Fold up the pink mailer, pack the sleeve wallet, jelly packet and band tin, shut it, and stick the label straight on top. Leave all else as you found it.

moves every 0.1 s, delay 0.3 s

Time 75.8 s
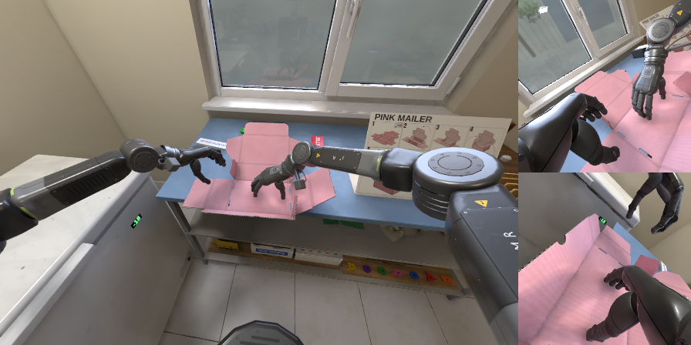C544 R508634353498600502401498514089t514495624i521598626m504599625r487599622l472599605e579558297 L461606352538592513445534424062t515492624i521414625m504414625r487414622l472412609e376570270 E506538

Rt499508502 L505532473504505500500
L506541487
Rm501495502 L505545501
L502527515499502501500
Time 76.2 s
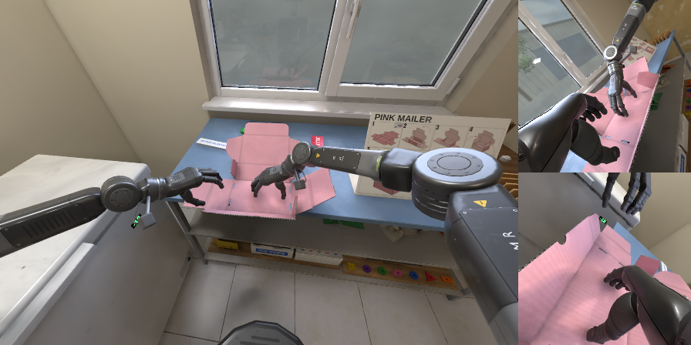C544 R508634353499600502401498514089t514495624i521598626m504599625r487599622l472599605e579559297 L461611333540587529430550449063t515492624i521414625m504414625r487414622l472412609e369568256 E506538

Rt500508501 L499499524499505502500e508510514
L504480528499508503500e510504520
Rm500494502 L513475527498511503500i500501500m500501500r500501500e514505527
L522479521498514503500i500505500m500505500r500505500l500504500
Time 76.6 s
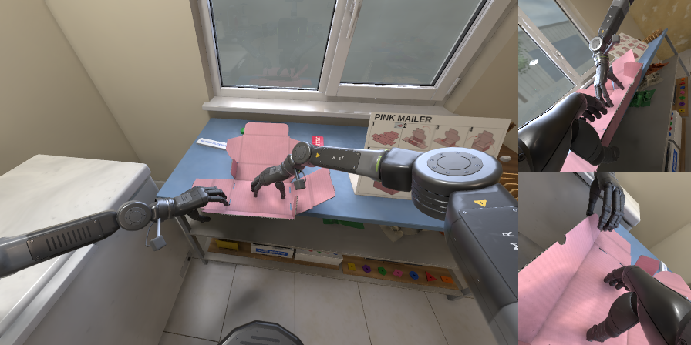C544 R508634353499600502401499514088t514495624i521598626m504599625r487599622l472599605e579558297 L463627331541587528428550451063t515492624i521414625m504414625r487414622l472412609e371576257 E506538

L529484514499517502500t500499500i500506500m500506500r500506500l500505500
L532491504499520500500t500499500i500505500r500505500l500509500
L532498496497522498500t500499500i500506500m500505500r500506500l500504500
Rt500508502 L528504490494523497500i500510500m500510500r500510500l500507500
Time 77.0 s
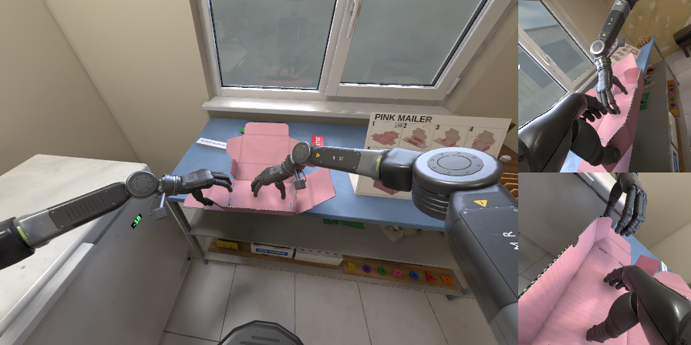C544 R508634353499600502401499514089t514495624i521598626m504599625r487599622l472599605e579558297 L467618341541589520420546462064t515495624i521416625m504416625r487415622l472413610e377578267 E506538

L526507488492523498500t501492500i500502500m500501500r500505500l500503500
L522513484489521498500t501491500i499500500
L517520480486519499500t501488500i499502500m500499500r500501500l500502500
Rm500494503 L510519483489513500500t501489500m500503500r500504500l500504500e517507511
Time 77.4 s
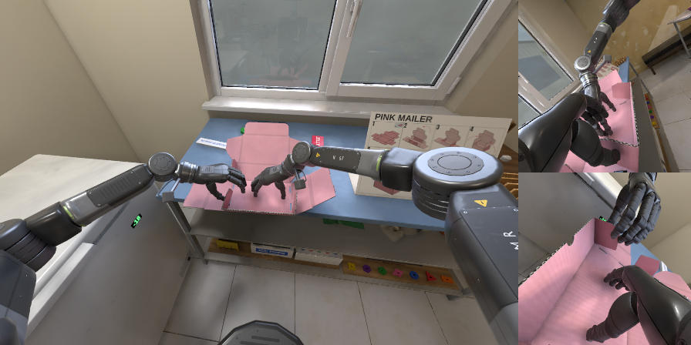C544 R508634353499600502401499514088t514495624i521598626m504599625r487599622l472599605e579558297 L479617340547588502413546486056t514495624i521425625m504424625r487424622l472422610e387585279 E506538

Rt501508501 Lt501496500i500497500m500499500r500498500l500496500
L499493505502498501500r500494500
Rt500504501i500499500m500497501 L496481514507493500500t501500500i501497500m500499500r500495500l501496499
Rt500507501i500496501m500497500 L491475518510489499500t501506500i500494500m500495500r500493500l501494499
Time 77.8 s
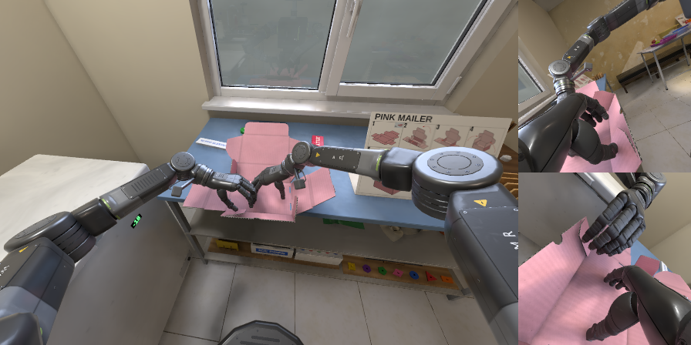C544 R507634353499600502401499514088t515495625i521598626m504599625r487599622l472599605e578558297 L486623331546586476412547502043t514484624i520428625m504425625r487428622l472426610e397590286 E506538

Rt500511502i500494501m500496500 L486478517510487499500t501510500i500491500m500492500r500491500l500492500
L480484513509485498500t500509500
Rt500510502 L476489510507484497500t499500500i501500500m500500501r500500499l500499500
Rt500509501i500497500 L473494506506483497500t500502500i500497500m500497500r500497500l500497500
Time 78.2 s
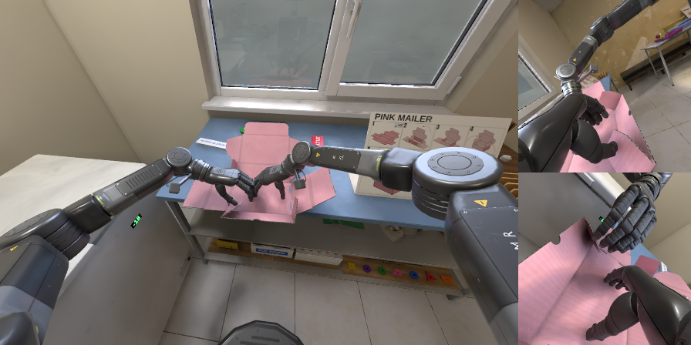C544 R507634353499600502401498514087t515495625i521597626m504599625r487599622l472599605e578558297 L484617336547587486412547499047t515484624i521422625m504422625r487422622l473420609e394587285 E506538

L472497503505483497500t500503500i500496500m500496500r500496500l501499500
L470502497503483496500l501499500e473490466
Rt500508501i500498501m500497501 L467507493502484496500l500498500
Rt500506501i500499501m500498501 L475507493501488497500
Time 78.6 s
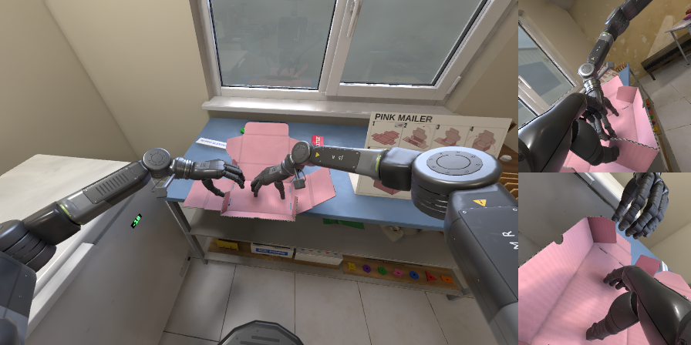C544 R508634353499600501401499514087t515496625i521596626m504599624r487599622l472599605e578558297 L475612341550586507415551484059t515491624i521416626m504416626r487416622l472413609e384584275 E506538

Rt500505501 L490503497
Rt501503501i501500500 L500500500500499500500
Rt501504501
Rt501505501i500499500 L501500501
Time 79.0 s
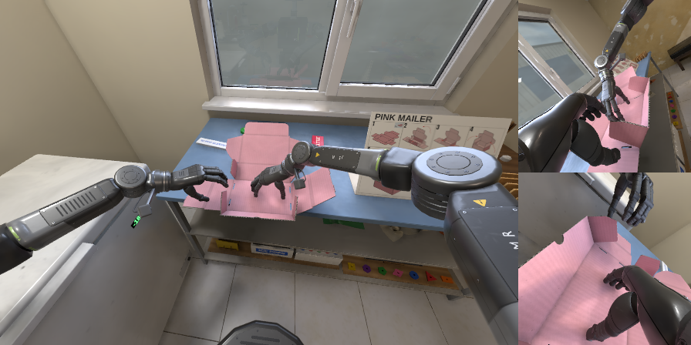C544 R508634353499600501401499514087t514496625i521596626m504599624r487599622l472599605e578558297 L462614339551583522423556468067t515494624i521412625m504412625r487412622l473410609e375580262 E506538

Rt500507501i500498500m500497501 L499501501500498500500t500495500i500503500m500504500r500504500l500502500
L495503501500491500500t500494500i500509500m500510500r500509500l500507500
L491506500499485500500i500510500m500505500r500505500l500507500
Rt500505501i500499500 L489507500499482500500t500495500i500505500m500505500r500505500
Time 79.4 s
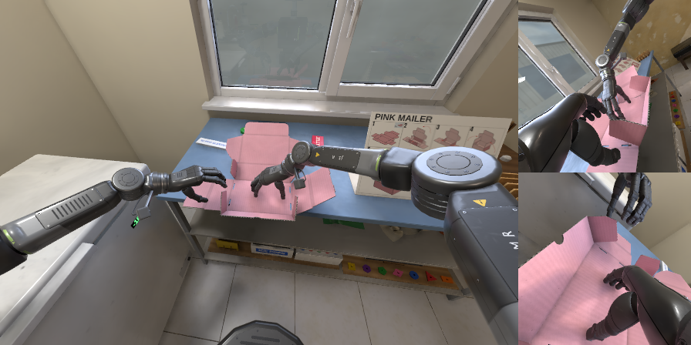C544 R508634353499600501401499514087t515496625i521596626m504599624r487599622l472599605e578558297 L462614339551583522424556468068t515494624i521412625m504412625r487412622l473411609e374580261 E506538

Rt500504500m500498501 L490507500500483500500t500496500i500503500m500503500r500503500
Rt501503500i500501500 L493504501501488500500t500496500
Rt501502500 L496502501500492500500t500494500i500504500
L498501501500494500500t500501500i500501500l500498500
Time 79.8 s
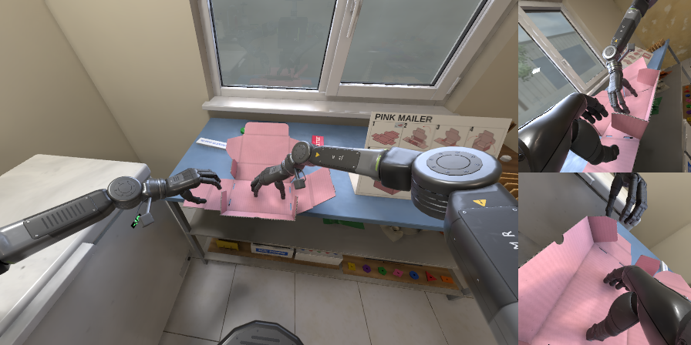C544 R508634353499600501401499514087t515496625i521596626m504599624r487599622l472599605e578558297 L458616340547583530431556454053t515488624i521421626m504419625r487419622l473419610e371576256 E506538

L501501500500495500500t499500500i500499500l500500499e499482506
Rm500499501 L501502500500495500500t500501500e500477509
Rt501501501 L496501501500494500500i500499500e500474508
L494503500500492500500e500477506
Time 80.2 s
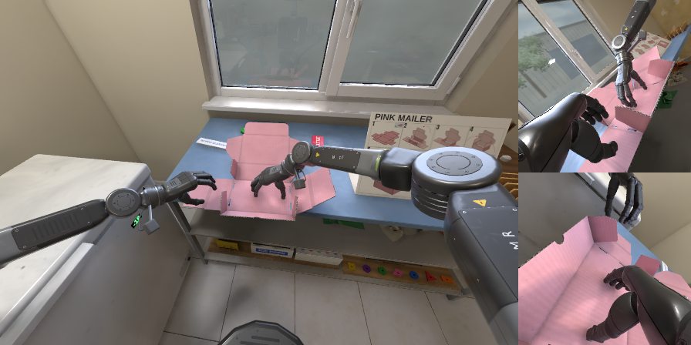C544 R508634353499600501401499514088t515495624i521597626m504600624r487599622l472599605e578558297 L455617340542583537438556445045t515483624i521424626m504422625r487421622l473419610e369571255 E506538

L492505500500488501500
L490507501499485501500
Rt501503500m500498501 L489508501499484501500
Rt501505500i500499500 L489508501499483501500
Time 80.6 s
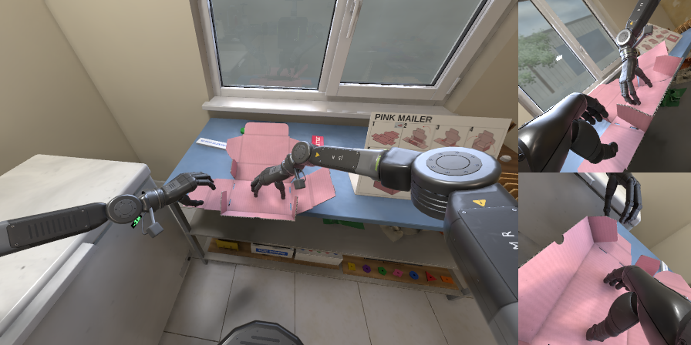C544 R508634353499600501401499514087t515495625i521597626m504599624r487599622l472599605e578558297 L454618340539582541444557440047t515485624i521422626m504422625r487421622l473420609e369562258 E506538

L488509501500482501500
Rt501504501 L488511501500481500500
Rt501503501i501500500 L490514501500481500500
L493517502500484500500e507512513
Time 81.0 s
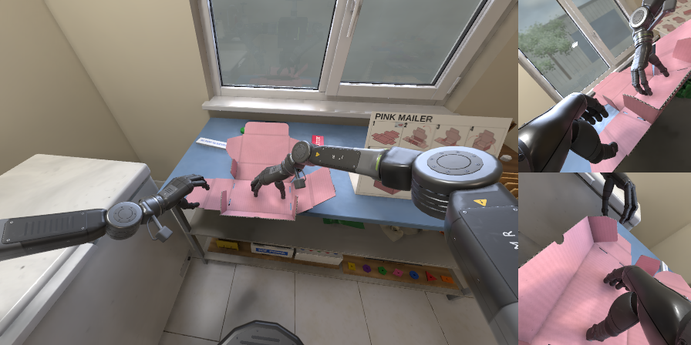C544 R508634353499600501401499514087t515495624i521597626m504600624r487599622l472599605e578558297 L449621340529583548459556428047t515485624i521422626m504422625r487421622l473420609e370558259 E506538

Rt501502500i500501500 L496525502500490501500e508515514
Rm500499501 L498529503500495501500e509514515
L501524509
Rt501501501 L503516516
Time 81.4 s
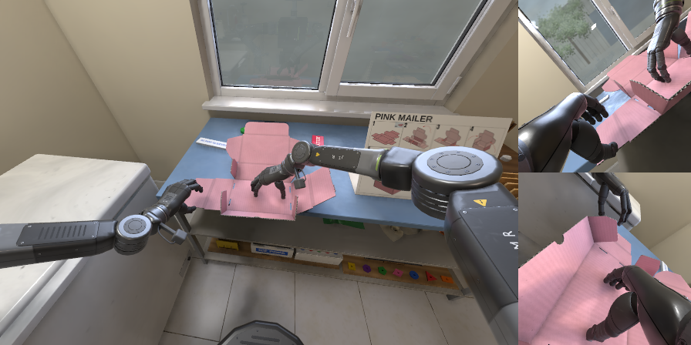C544 R508634353499600501401499514087t515495624i521597625m504599624r487599622l472599605e578558297 L444626341515583554478556420047t515485624i521422626m504422625r487421622l473420609e372560263 E506538

L503507521
L503499519499502500500
L503488511499509500500
L504481503499516500500t500504500i500496500m500496500r500496500l500497500
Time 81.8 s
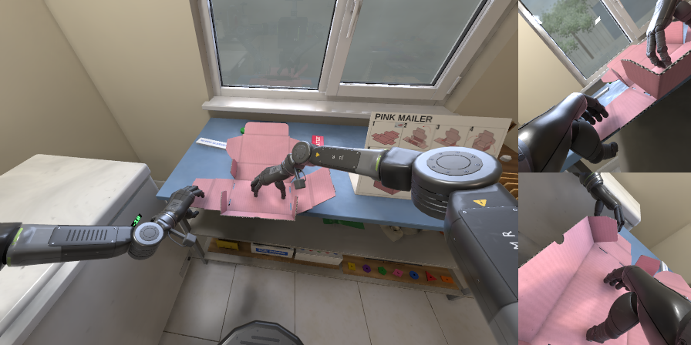C544 R508634353499600501401499514088t514495624i521597626m504600624r487599622l472599605e578558297 L443636344512583555481556420047t515485624i521422626m504422625r487421622l473420609e375565270 E506538

Rt500502500m500498501 L504477500499520501500t500505500i500495500m500495500r500495500
Rt500503500i501500500 L505477500499521501500t499505500
L509477500499520501500l500498500
Rt501502500i500501500 L511478500498519501500l500498500
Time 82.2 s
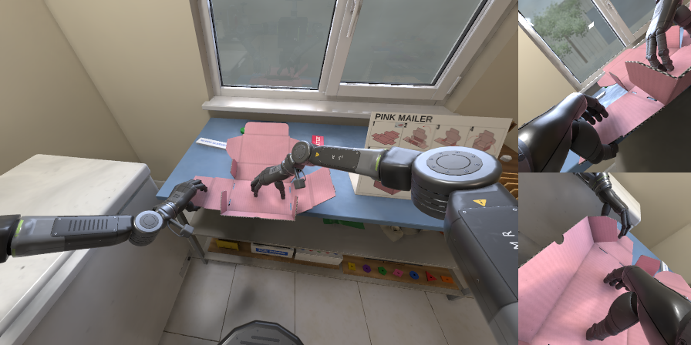C544 R508634353499600501401499514087t515496625i521597626m504599624r487599622l472599605e578558297 L445633349519583552472555422050t516486624i521421626m504421625r487421622l473419609e374563269 E506538

L511482500498516501500t500498500
Rm500499501 L509486500499513500500
L508488501499511500500t499496500
Rt500501501 L509486501499512501500t499501500i500494500m500495500r500495500l500495500
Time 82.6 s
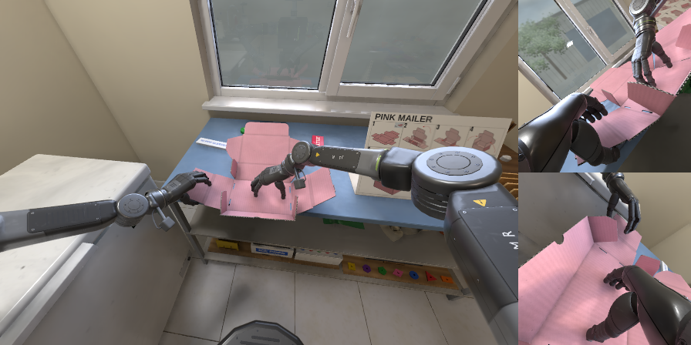C544 R508634353499600501401499514088t515495624i521597626m504599624r487599622l472599605e578558297 L448624348531584544450554432061t515493624i521418626m504417625r487417622l473415609e372560264 E506538

L515481501499515501500
L523477499499518501500t498501500i500496500m500496500
L530475498499520502500
Rt501504500i501500500m500498501 L535476497499520503500
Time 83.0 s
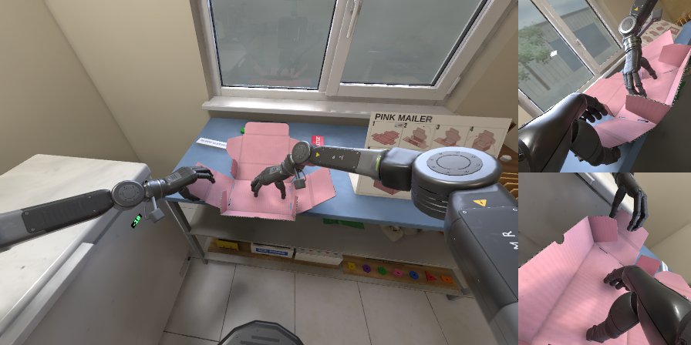C544 R508634353499600501401499514088t515495624i521597626m504600624r487599622l472599605e578558297 L452619348537586536438552441063t516494624i521416626m504416625r487415622l473413609e371567261 E506538

Rt501506500i500499500m500497501 L538481496498518503500t498497500
Rt501506501 L541486495498516503500
Rt500505501m500498501 L543491495498513504500
Rt500504501 L536496496499509503500t500496501
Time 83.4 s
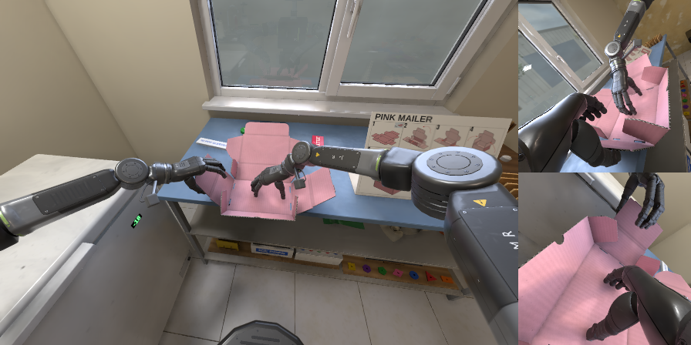C544 R508634353499600501401499514087t514496625i521597626m504599624r487599622l472599605e578558297 L463610346543587524423549459070t515497624i521412626m504412625r487412622l473410609e375570268 E506538

Rt500503500i501500500 L521498497499504502500t501496501
L498500501500498500500
Rt500502500i500501500 L474503504501493498500t502496500e486497483
L459508505501488497500
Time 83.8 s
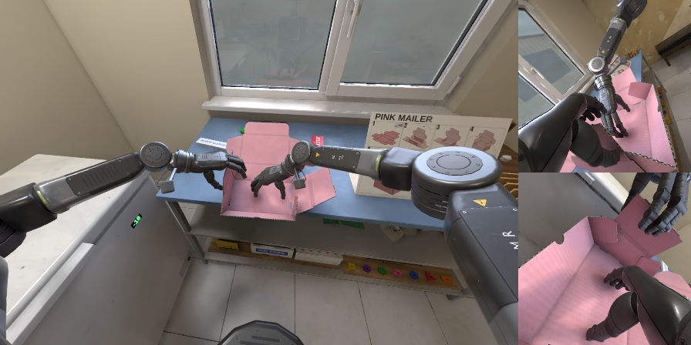C544 R508634353499600501401499514087t515495624i521597626m504599624r487599622l472599605e578558297 L478606344542590514414544473069t513496624i521412626m504412625r487412622l473410609e383570279 E506538

L454514505501485497500
Rt500501501m500499501 L458517501501484498500t501500500
L463518493501484498500
L471513481500485499500t500502500
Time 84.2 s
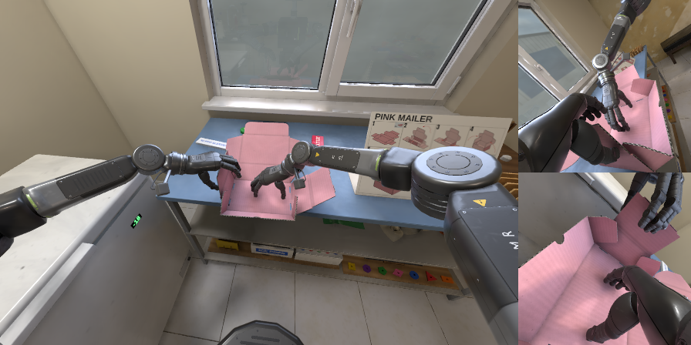C544 R508634353499600501401499514088t515495624i521597626m504600624r487599622l472599605e578558297 L470607345542589518418546467065t514492625i521412626m504412625r487412622l473410609e378569274 E506538

L480503466499489501500
L489495464499493501500t500502500
L496496478
hold
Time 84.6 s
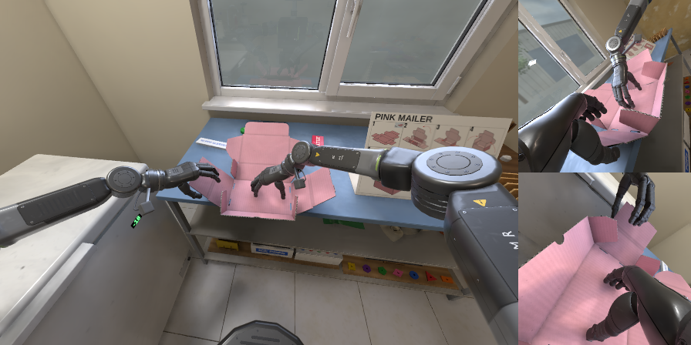C544 R508634353499600501401499514087t515495625i521597626m504599624r487599622l472599605e578558297 L456614344540587527427549451065t515492625i521412626m504412625r487412622l473410609e371568259 E506538

Rt501501500
hold
hold
hold
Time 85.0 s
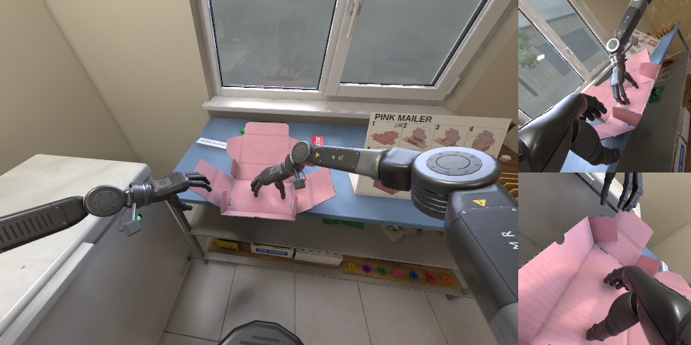C544 R508634353499600501401499514087t514496625i520597626m504600624r487599622l472599605e578558297 L451613333537588530432548445067t515494625i521412626m504412625r487412622l473410609e367563250 E506538

L503479501t500496500i500504500m500505500r500505500l500506500
L506460501500500501500t500491500i500510500m500511500r500510500l500512500
L507457504500501502500t500489500i500511500m500512500r500512500l500512500
L507466510499505502500t500490500i500511500m500511500r500511500l500505500
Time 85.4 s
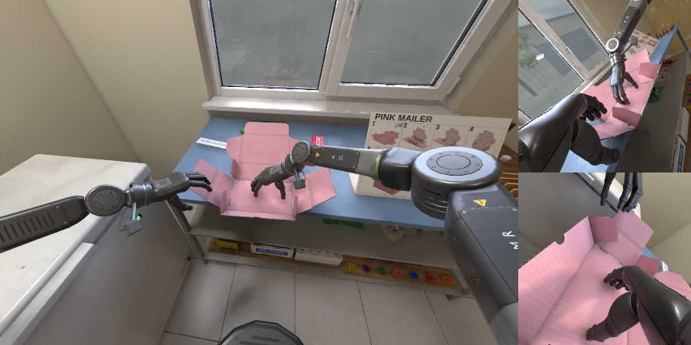C544 R508634353499600501401499514088t514495624i521597626m504599624r487599622l472599605e578558297 L451613332537588529431547445067t515494625i521412626m504412625r487412622l473410609e367563250 E506538

R503514497 L506478520497514505500t500491500i500505500m500506500r500505500l500505500e510500529
L507487528496523509500t500497500i500505500m500503500r500504500e517503544
L509495535496528510500t500497500e528506558
L511503539496529510500t500494499i500505499m500503499r500503500l500502500e537508563
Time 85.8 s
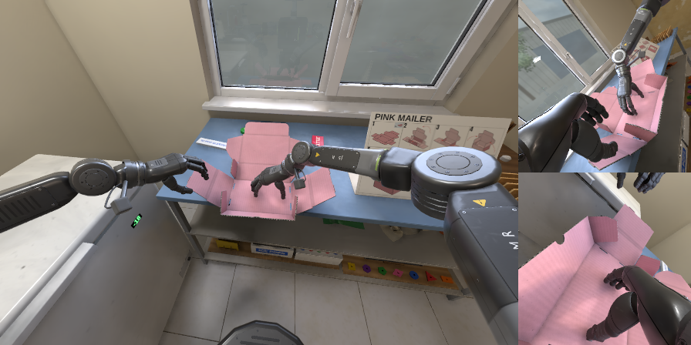C544 R508634353499600501401499514088t514496624i520597626m504600624r487599622l472599605e578558297 L454597335536589527428545448041t515482625i521425626m504426626r487426622l473423609e367560252 E506538

L514506541497527511500t500498500i500502500m500502500e545504563
L517507539499524512500t500493498i500504499m500502499
L522508537502520513500t500501500i500499500m500500501
Rt500501500 L526511535505516513500t500501500i500499500
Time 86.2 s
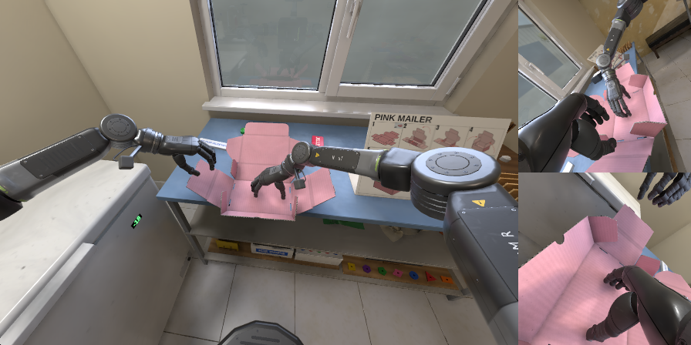C544 R508634353499600501401499514088t515495624i521597626m504599624r487599622l472599605e578558297 L457596349530595509408532478032t515476624i521430625m504429625r487429622l473427609e378563274 E506538

L527516536507512512500
L524521536507509511500m500500499
L516528533504505507500m500500499
L509534527t500498500i500502500m500504499r500503500l500503500
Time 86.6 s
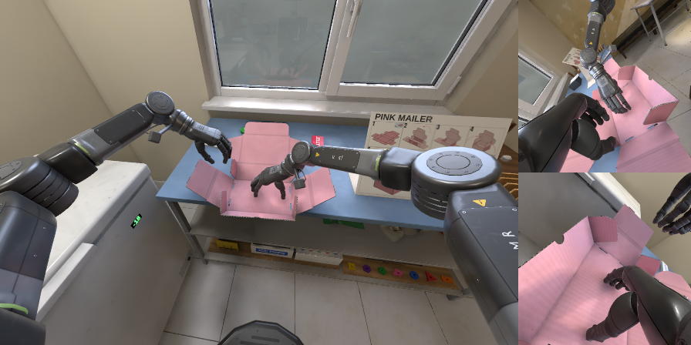C544 R508634353499600501401499514088t515495624i521597626m504599624r487599622l472599605e578558297 L465600363515599505401515506031t515476624i521430625m504430626r487429622l473427609e399562295 E506538

L503534518t500496500i500504500m500505500r500506500l500505500
L502527511i500504500l500505500e518508504
L501522506t500496500i500504500m500504500r500504500l500505500e511506502
L501519503t500497500i500504500m500504500r500505500l500505500e508507501
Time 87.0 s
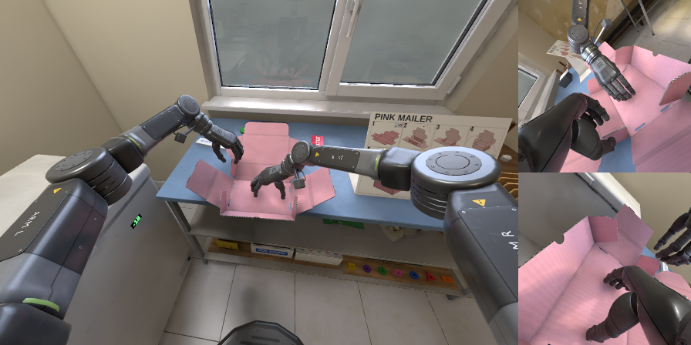C544 R507634353499600501401499514088t515495624i521597626m504600624r487599622l472599605e578558297 L471612376508599509401507513029t515475624i521431625m504432625r487431622l473429609e419564305 E506538

L501512501t500497500i500504500m500504500r500506500l500505500
Lt500497500i500505500m500504500r500506500l500505500
Lt500497500i500505500m500505500r500506500l500505500
Lt500496500i500505500m500505500r500506500l500505500
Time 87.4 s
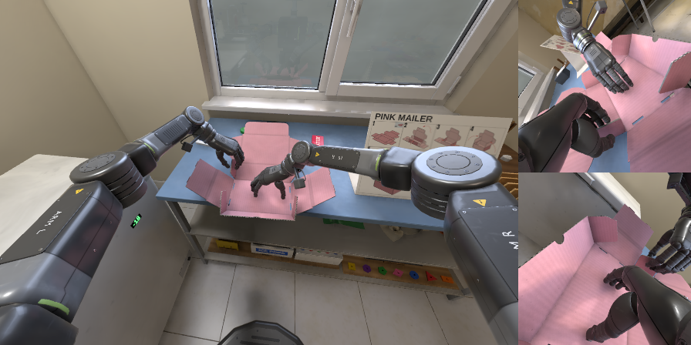C544 R507634353499600501401499514088t515495624i521597626m504600624r487599622l472599605e578558297 L471621378508599509401507513019t515471624i521437625m504437625r487438622l472435609e426568307 E506538

Lt500496500i500505500m500505500r500506500l500505500
Lt500496500i500505500m500505500l500505500
Lt500496500i500505500m500505500l500504500
Lt500496500i500505500m500504500
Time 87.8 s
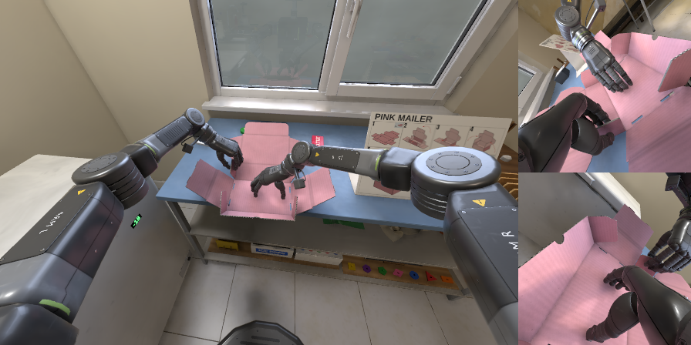C544 R507634353499600501401499514088t515495624i521597626m504600624r487599622l472599605e578558297 L471622378508599509401507513009t515467624i521442625m504443625r487446622l472442609e426568307 E506538

Lt500493498i500504498m500501499r500502499l500504500
Lt502477490i499511494m501505496r501505498
Lt505464480i498518490m501509494r501506497
Lt506462477i498520489m501511494r502507497
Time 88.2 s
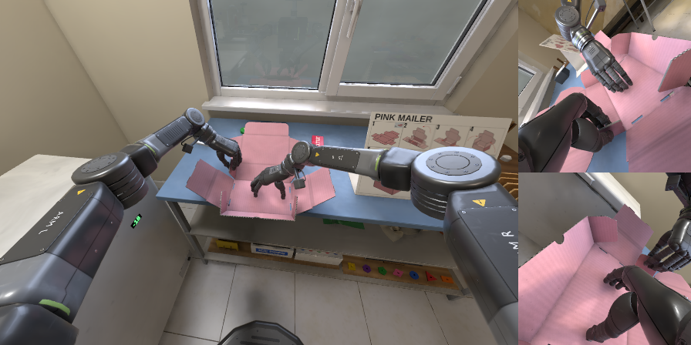C544 R507634353499600501401499514088t515495624i521597626m504600624r487599622l472599605e578558297 L471622378508599509401507513001t515464625i521447626m504448626r487448622l472446609e426568307 E506538

Lt505463478i498522489m500512494l501501500
hold
Lr501508496
hold
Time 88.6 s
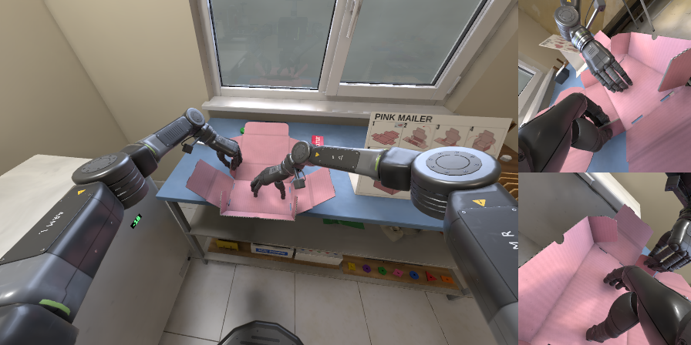C544 R507634353499600501401499514088t515495624i521597626m504600624r487599622l472599605e578558297 L471622378508599509401507513000t516460623i521448625m505448624r488448622l472450609e426568307 E506538

hold
L501499495505498502500
L502499489510496504500
L501500483513495504500
L501502478515496502500
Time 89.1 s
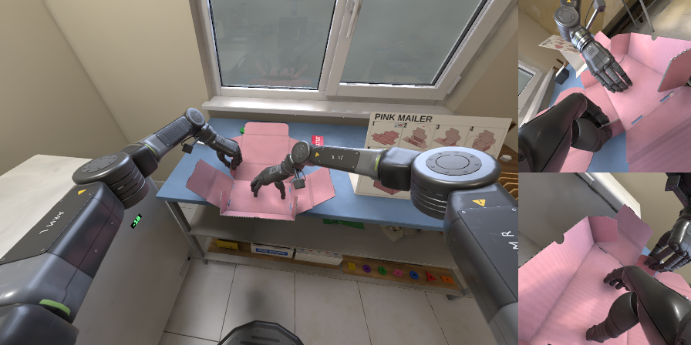C544 R507634353499600501401499514088t515495624i521597626m504600624r487599622l472599605e578558297 L471622378508599510401507513000t515460623i520449625m501448624r488449622l473450609e426568307 E506538

L499507474516498500500r501506497
L498512471515499499500
L497517472513499498500r501505498l500502499
L497521476510499498500e475505481
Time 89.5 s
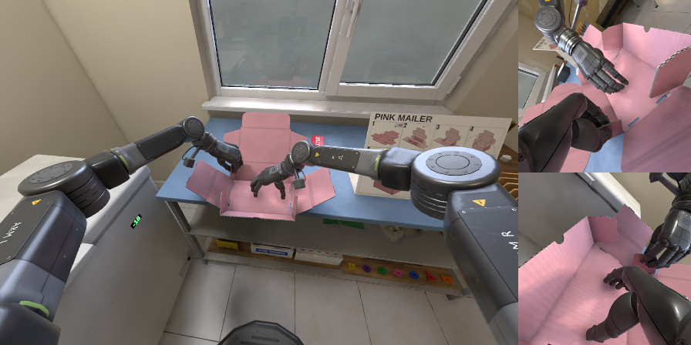C544 R507634353499600501401499514088t515495624i521597626m504600624r487599622l472599605e578558297 L472622372502595530400499509000t514460623i520449625m501449624r488449621l473450609e408568300 E506538

L497521482508499499500
L498519489506499499500
L498517494506499499500
L498516497506499499500
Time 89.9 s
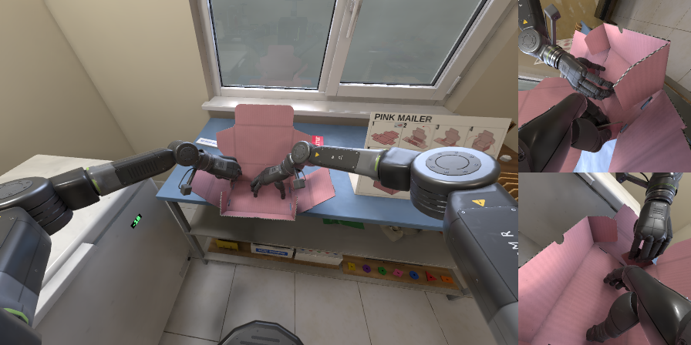C544 R507634353499600501401499514088t514495624i521597626m504600624r487599622l472599605e578558297 L472626364504587549400500509000t513461623i520449625m502449624r488449621l472450609e394570291 E506538

L497515498505499499500t508462478r500504498
hold
hold
hold
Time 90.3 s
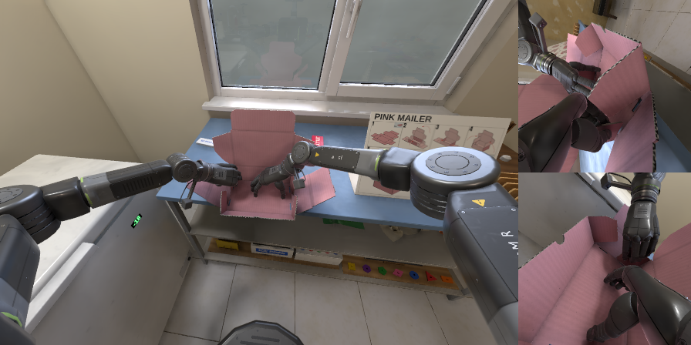C544 R507634353499600501401499514088t514496624i520597626m504600624r487599622l472599605e578558298 L472628363505579561400500509000t513461623i520449625m502449624r488449621l472450609e391571288 E506538

L498512501
L498513501
hold
L497512502t509462477r501503499l499502500
hold
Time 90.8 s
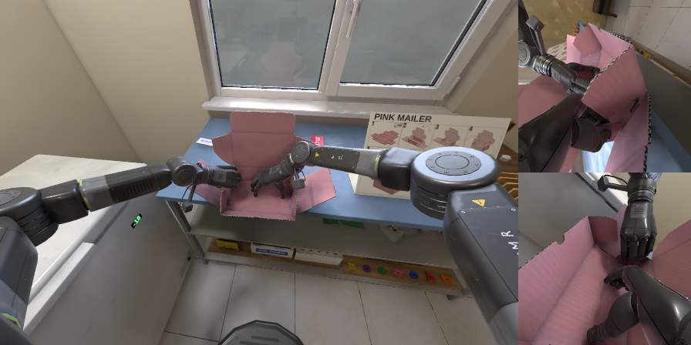C544 R507634353500600502401499514088t514496624i520597626m504600624r487599622l472599605e578558298 L472629362506578562400500509000t513460623i520449625m502449623r487449621l472450609e390572287 E506538

hold
R503505498t501512502i500493501m500493502r500492500l501494503
R503494497t502529501i500485501m500489501
R504478495500499498500t503544496i500476500m501483500 Lt507462477m503509495r501504498l501502499
R505462494503499499500t503542492i500478499m501486499r500497500l500497501
